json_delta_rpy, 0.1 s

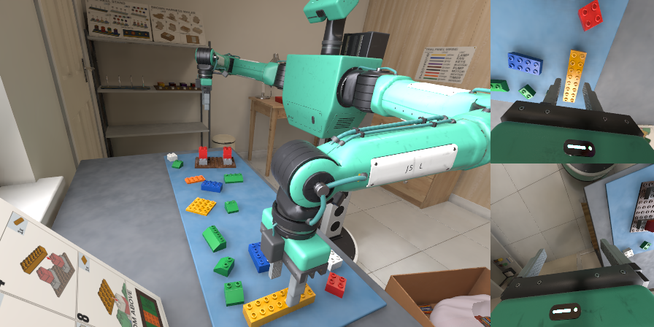R 463 -319 192, 0 -2 -100, 18 98 -2, 110. L 583 570 63, 0 0 -100, 0 100 0, 44. Base. Camera 776 788 401, -40 -82 -40, -91 42 6

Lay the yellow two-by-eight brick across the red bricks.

{"left": {"position": {"x": 0.9, "y": 0.4, "z": -10.3}}}
